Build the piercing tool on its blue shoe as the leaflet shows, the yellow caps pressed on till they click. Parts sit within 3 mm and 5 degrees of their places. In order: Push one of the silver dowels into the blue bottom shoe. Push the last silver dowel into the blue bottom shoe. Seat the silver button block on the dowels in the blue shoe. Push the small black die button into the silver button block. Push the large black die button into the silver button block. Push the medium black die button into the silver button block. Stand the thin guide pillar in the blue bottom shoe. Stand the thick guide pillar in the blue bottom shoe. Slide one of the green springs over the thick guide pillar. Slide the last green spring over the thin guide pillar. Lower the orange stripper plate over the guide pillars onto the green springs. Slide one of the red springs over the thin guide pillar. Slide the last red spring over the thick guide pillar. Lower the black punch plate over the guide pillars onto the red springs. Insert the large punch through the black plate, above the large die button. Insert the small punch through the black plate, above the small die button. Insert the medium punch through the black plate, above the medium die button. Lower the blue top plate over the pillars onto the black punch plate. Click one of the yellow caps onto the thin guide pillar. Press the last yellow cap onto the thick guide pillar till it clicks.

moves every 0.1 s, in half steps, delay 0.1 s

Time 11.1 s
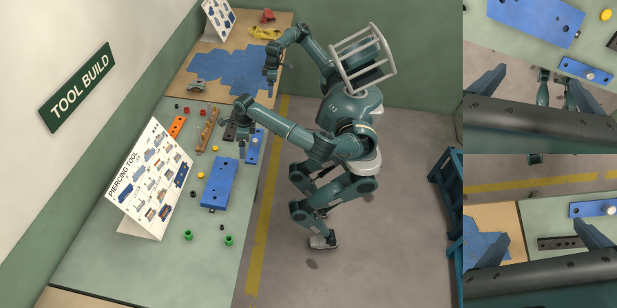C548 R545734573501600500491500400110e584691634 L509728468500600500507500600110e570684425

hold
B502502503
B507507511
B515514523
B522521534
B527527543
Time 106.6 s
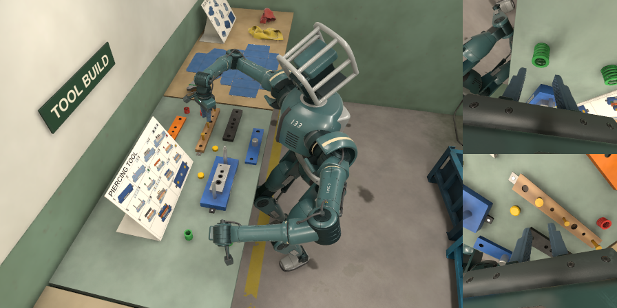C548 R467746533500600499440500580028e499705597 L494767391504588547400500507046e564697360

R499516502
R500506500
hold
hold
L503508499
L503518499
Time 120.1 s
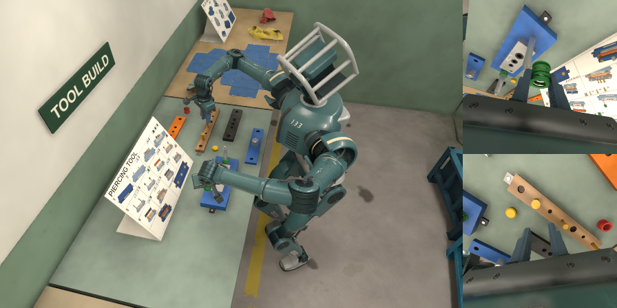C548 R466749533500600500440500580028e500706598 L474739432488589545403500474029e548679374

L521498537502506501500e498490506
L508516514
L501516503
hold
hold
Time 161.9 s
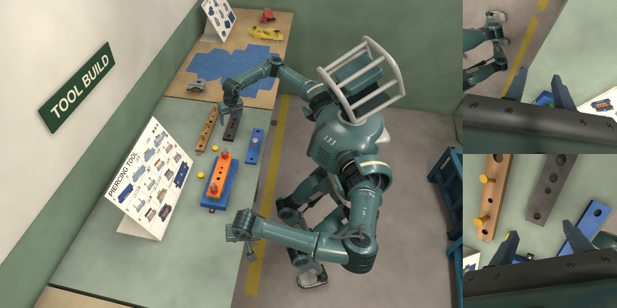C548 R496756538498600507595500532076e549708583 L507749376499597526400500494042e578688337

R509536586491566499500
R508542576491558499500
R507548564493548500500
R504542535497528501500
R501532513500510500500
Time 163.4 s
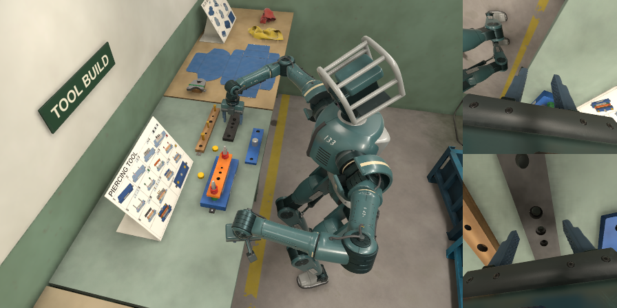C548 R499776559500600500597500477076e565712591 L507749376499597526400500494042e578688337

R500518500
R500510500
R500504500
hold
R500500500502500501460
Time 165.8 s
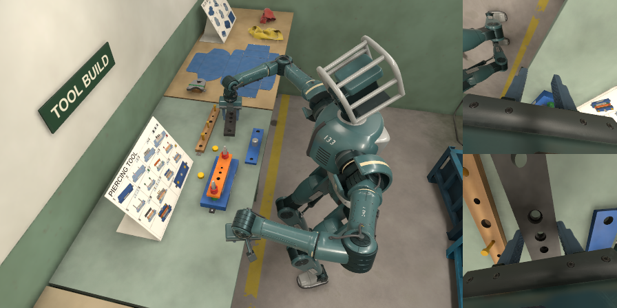C548 R496766554501600500600499498056e561710590 L507749376499597526400500494042e578688337

R470462443499446502500
R472464444499446502500
R470462443499448502500
R472462444502448501500
R472462444501448503500
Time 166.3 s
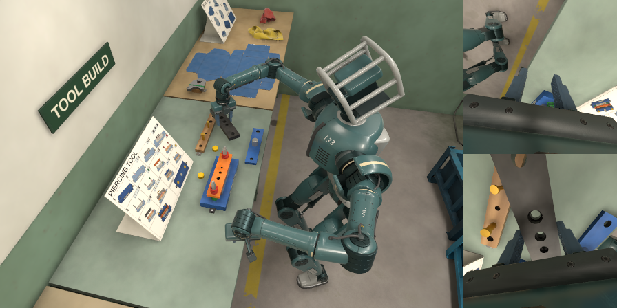C548 R487759539501600500588499548056e548709582 L506749376499597526400500494042e578688337

R474464443499448502500
R477464443500448500500
R480464442500448500500
R484464443500448500500
R487464442501448503500
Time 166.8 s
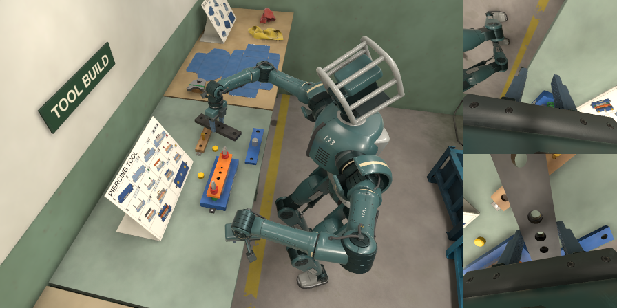C548 R480752523501600500552499585056e536707572 L506749376499597526400500494042e578688337

R490464441501448503500e473484464
R493464441499446502500e474480462
R497466441500446500500e475482461
R501466442502448501500e475486458
R506464438500448500500e478486460
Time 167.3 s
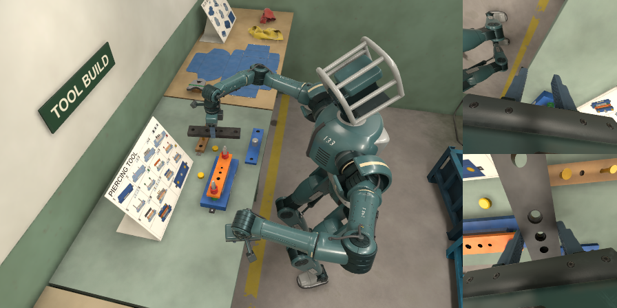C548 R477746507500600501503499600056e528704561 L506749376499597526400500494042e578689337

R508466439499448502500e481482462
R509466437499446502500
R512466436502446501500
R515464436500448500500
R515466439500448500500
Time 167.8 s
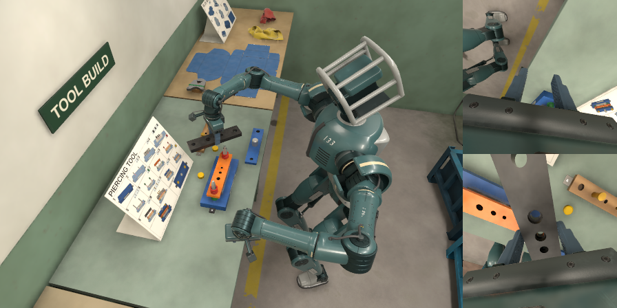C548 R479739490500600501452499588056e522701550 L506749376499597526400500494042e578689337

R514466440499448502500
R513468439499448502500
R514468438500448500500e492472452
R513468439500448500500e495466452
R513476439499448502500e495476452
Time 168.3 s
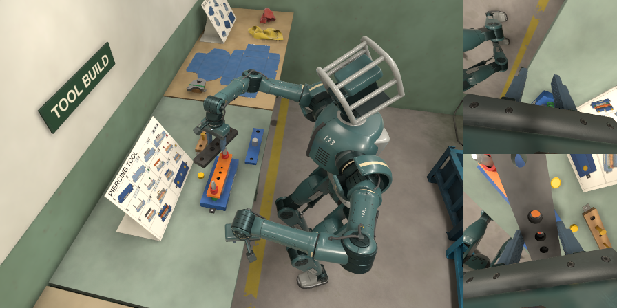C548 R482733473500600500415500553056e519696537 L506749376499597526400500494042e578688337

R511492445499452502500e495494456
R509518460500466500500e495510471
R506538480500484500500e496518491
R503534495500494500500e497516498
R502516501e499510502
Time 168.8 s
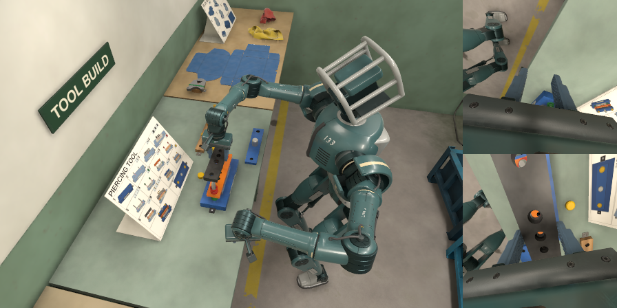C548 R483740463500600500403500523056e517697528 L506749376499597526400500494042e578688337

R503498499e500498500
Re499496497
hold
R502488501
hold
hold
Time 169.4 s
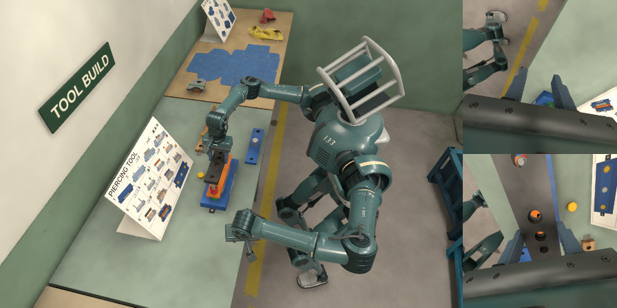C548 R483742463500600500403500523056e517699528 L506749376499597526400500494042e578688337

R503486499
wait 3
R504492500502498501500
R506498499
R506502499501498498500
R504504498
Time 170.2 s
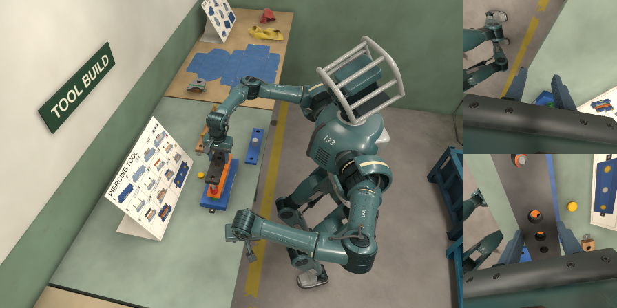C548 R484743462500600500402499522056e517699528 L506749376499597526400500494042e578688337

R503504499
R503504499
R502504501
R502502501
hold
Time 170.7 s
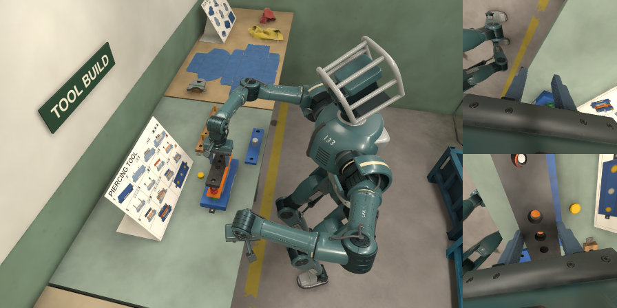C548 R484747462500600500402500522056e517701528 L506749376499597526400500494042e578688337

R503490499
hold
hold
R503494499
R503504499
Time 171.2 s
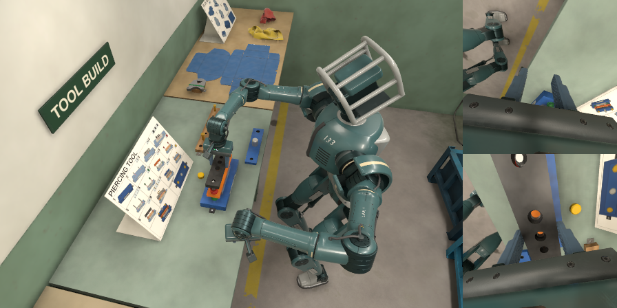C548 R484748462500600501402500522056e517702528 L506749376499597526400500494042e578688337

R502514501
R502516501
R502514501
R502510501
R502506501
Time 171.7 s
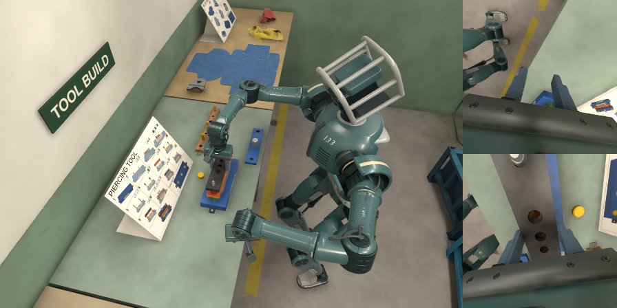C548 R484754462500600500402500522056e516705529 L506749376499597526400500494042e578688337

R502508501
R502508501503500499500
hold
hold
R502508501500500500510
R502498501
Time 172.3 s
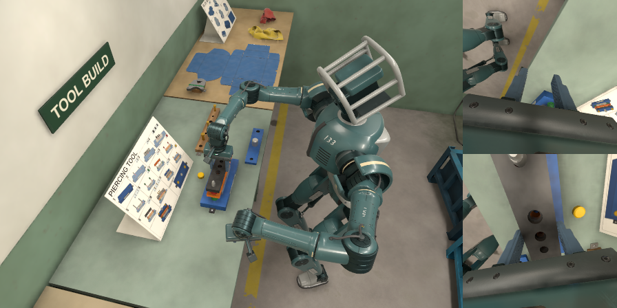C548 R484755462500600500402500522056e516705528 L507749376499597526400500494042e578688337

R502488501
R502474501500500500469
R501452503
R497436512500504500500
R485454543500516500500
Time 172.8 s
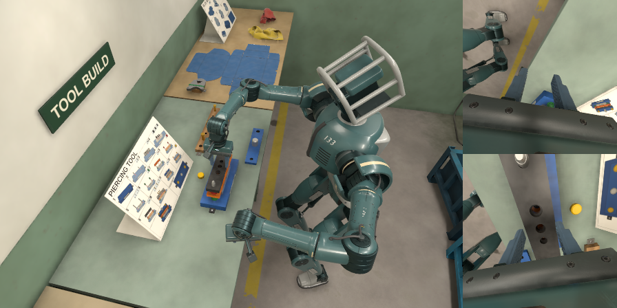C548 R484747463500600500402500522048e517702529 L507749376499597526400500494042e578688337

R472484577500530500500
R464502593500536500500
R465508596500536500500
R465510596501536498500
R466510595501536498500
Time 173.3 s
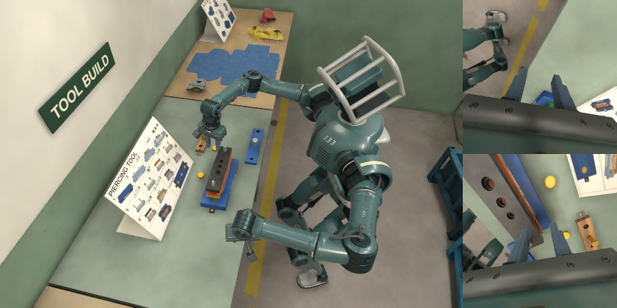C548 R477744485500600500413500549034e520701542 L507749376498597526400500494042e578688337

R466512595500536500500
R465512596502536501500e520500546
R465510596502536501500e521498542
R465510592500536500500
R465518592500536500500
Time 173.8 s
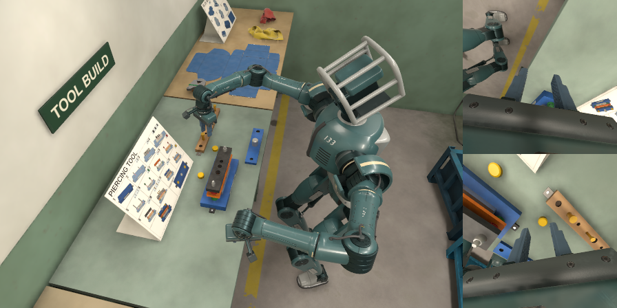C548 R468747511500600500435501576034e525702555 L507749376499597526400500494042e578688337

R467530586500534500500
R476546563500524500500
R487560539502514501500
R494552517502506501500
R497532505
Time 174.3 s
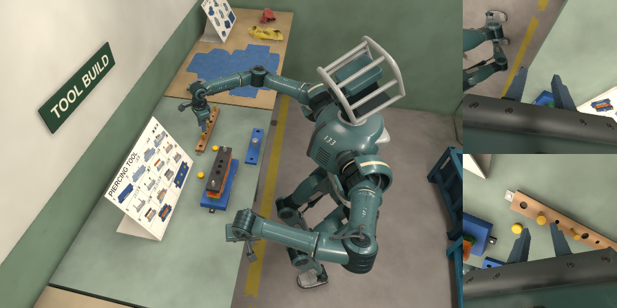C548 R461758529501600500454500589034e528706561 L507749376498597526400500494042e578688337

R500514500
hold
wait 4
R498502499
hold
hold
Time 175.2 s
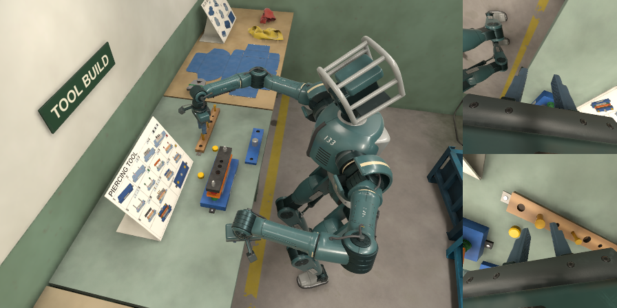C548 R461761529500600500454500589034e528708561 L507749376499597526400500494042e578688337

hold
R500508500
R500518500
R499526502
R497526501
R498520499
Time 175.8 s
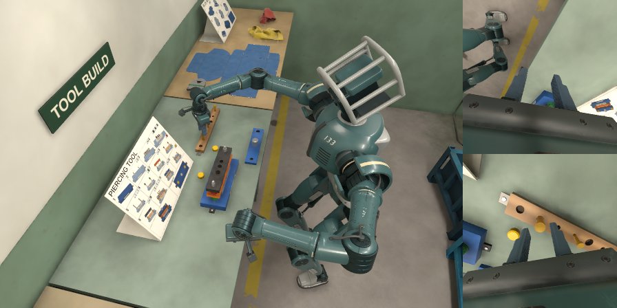C548 R461765529501600500454500589034e528710561 L507749376499597526400500494042e578688337

R500512500
hold
R500502500
R500500500500502500465
hold
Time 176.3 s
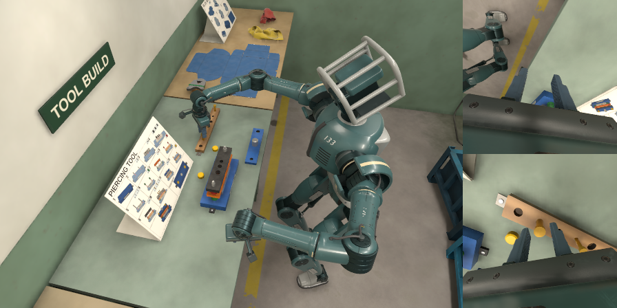C548 R461768529500600500454500589034e528711561 L507749376499597526400500494042e578688337

hold
hold
hold
hold
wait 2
R500488500
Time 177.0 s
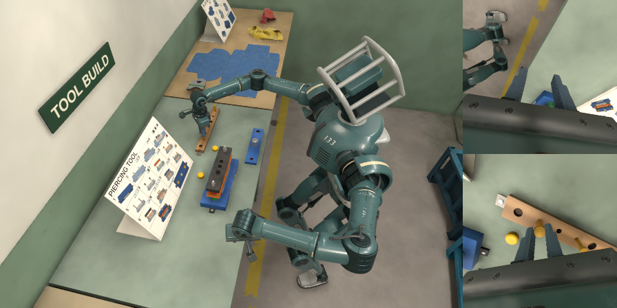C548 R461768529501600500455500589018e528711561 L507749376499597526400500494042e578688337

R500474500
R500456500
R501444498
R502426489
R506418475
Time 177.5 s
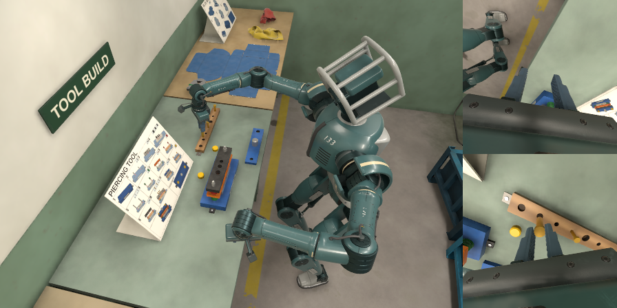C548 R461757528500600500455500589018e528707561 L507749376499597526400500494042e578688337

R515432446
R525456419
R528472407
R530478405
R531478403e484482459
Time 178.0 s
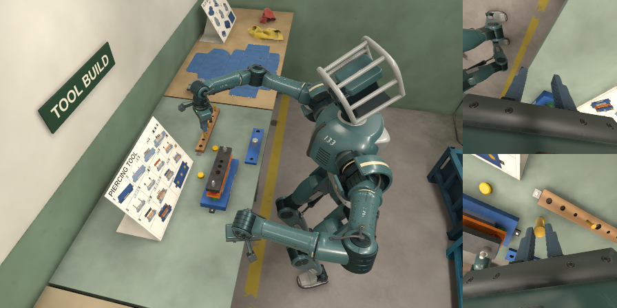C548 R466743510500600500455500589018e525701555 L507749376499597526400500494042e578688337

R531478403500498500500
R531478403
R530478405
R530480405
R529480402
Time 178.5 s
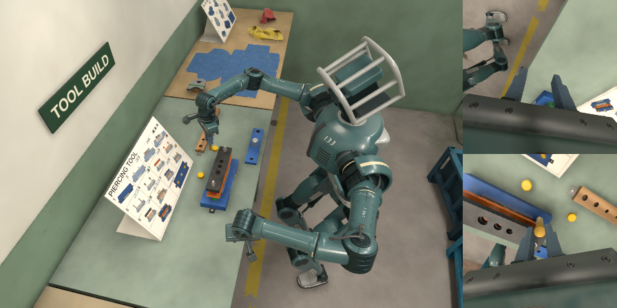C548 R474737483500600500454500589018e520697541 L507749376499597526400500494042e578688337

R528478404
R528480407
R526494417
R522510431
R513520461
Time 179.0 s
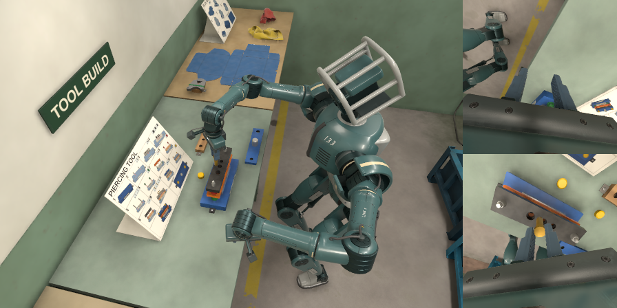C548 R481734458500600501454500589018e517694523 L507749376499597526400500494042e578688337

R504522486
R500516500
hold
R500500500
hold
hold
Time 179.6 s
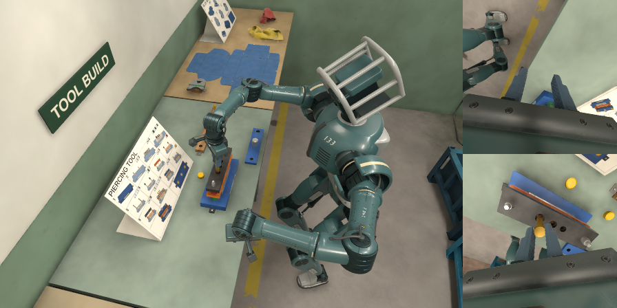C548 R482738455500600500454500589018e517695519 L507749376499597526400500494042e578688337

R500504500
R500508500
R500512500
R500514500
R499514502
R499512502
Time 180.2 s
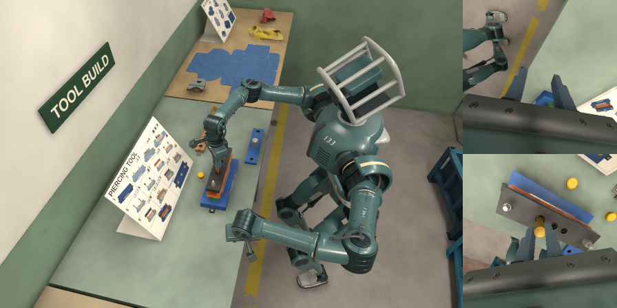C548 R482740455500600500454500589018e517697519 L507749376499597526400500494042e578688337

R500512500
R500510500
hold
hold
hold
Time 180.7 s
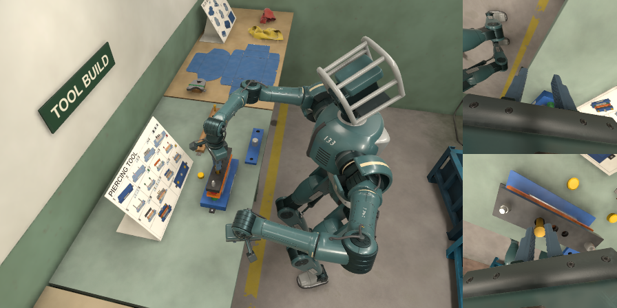C548 R482743455500600500454500589018e517698520 L507749376499597526400500494042e578688337

R500508500
R500518500
R500528500501502498500
R500532500
R500526500
R500518500
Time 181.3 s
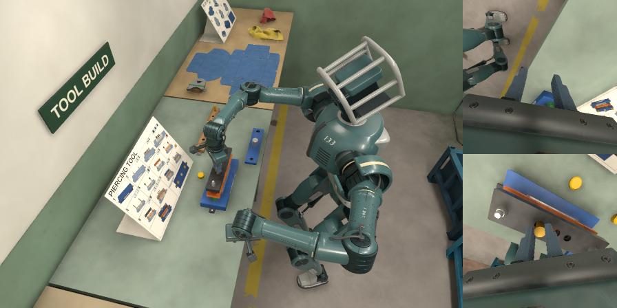C548 R482748455501600501455500589018e516701520 L507749376499597526400500494042e578688337

R500512500
R500510500
hold
hold
R500500500500500500512
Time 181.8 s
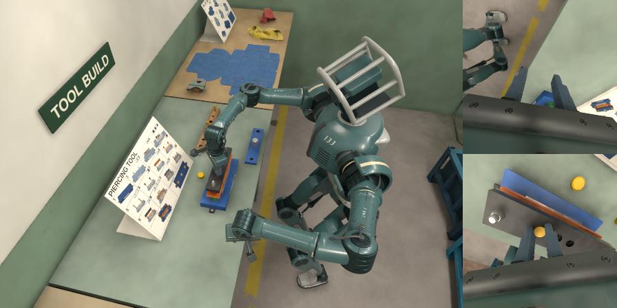C548 R482752455501600501455500589018e516703520 L507749376499597526400500494042e578688337

R500498500
R500486500
R499472502
R498456515
R494450536
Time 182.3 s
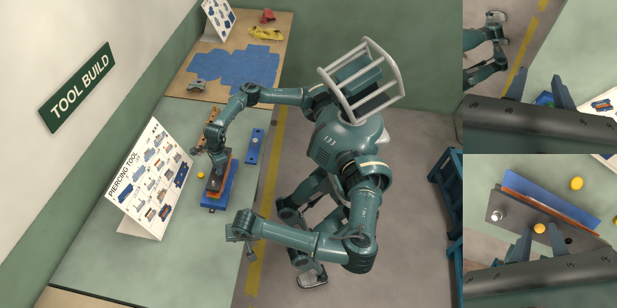C548 R482749455501600501455500589030e516701520 L507749376499597526400500494042e578688337

R488470568
R483500594
R481516609500500500500
R481518609
R480516606
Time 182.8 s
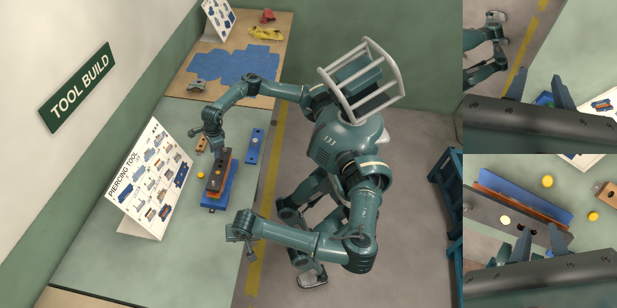C548 R479744475501600500455500589030e518699537 L507749376499597526400500494042e578688337

R480516606
R479516608
R480516606
R480516606
R480516606e534504555
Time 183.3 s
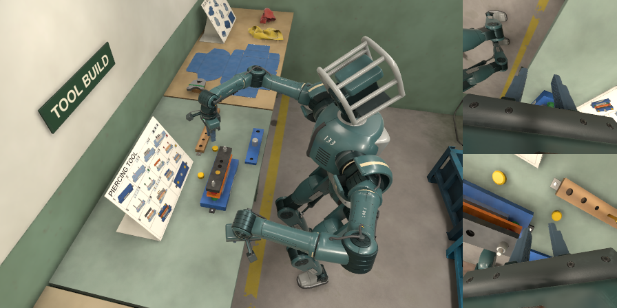C548 R474748505501600500455500589030e525703556 L507749376499597526400500494042e579688337

R480516606e534504550
R480516606e529504540
R480516606
R481516604499500502500
R483524594
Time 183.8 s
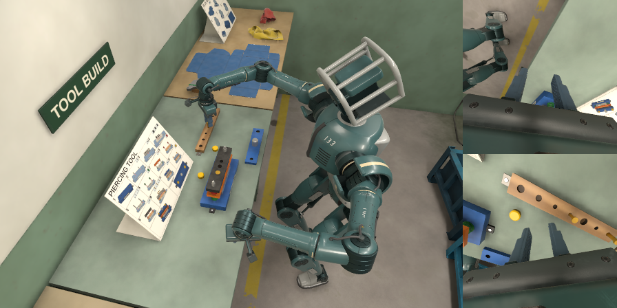C548 R469753534501600500455500589030e534705569 L507749376499597526400500494042e579689337

R486534579
R491536544
R496530517
R501518503
hold
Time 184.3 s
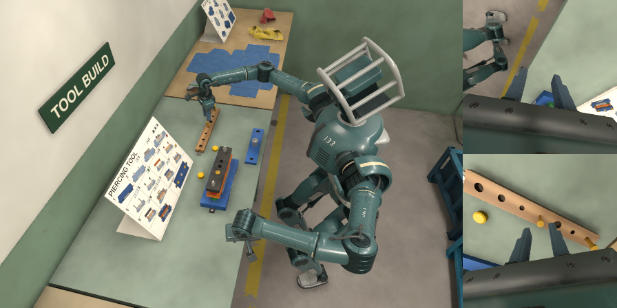C548 R466761551500600500455501589030e537708573 L507749376498597526400500494042e579689337

hold
hold
R500506500
R500516500501498498500
R500524500
R500526500
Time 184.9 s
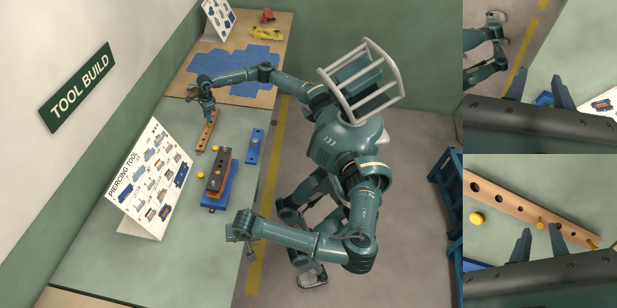C548 R466763551501600500454500589030e537709573 L507749376499597526400500494042e579689337

R500522500
R500512500
hold
R500502500
R500500500502500501470
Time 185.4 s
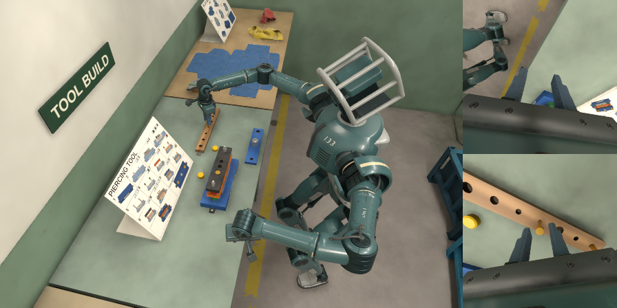C548 R466768551501600500454500589030e537711572 L507749376499597526400500494042e579689337

R500500500
hold
hold
hold
hold
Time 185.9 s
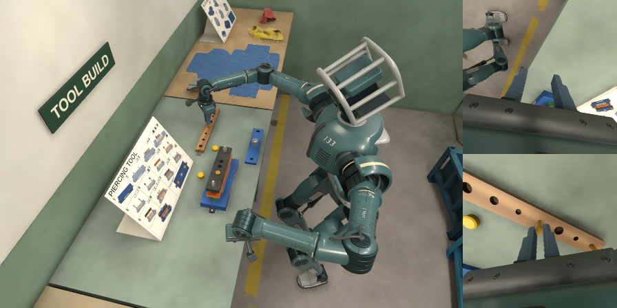C548 R466768551500600501454499589012e537711573 L507749376499597526400500494042e579689337

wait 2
R500488500
R500472500
R500454500
R499438497
R502422485
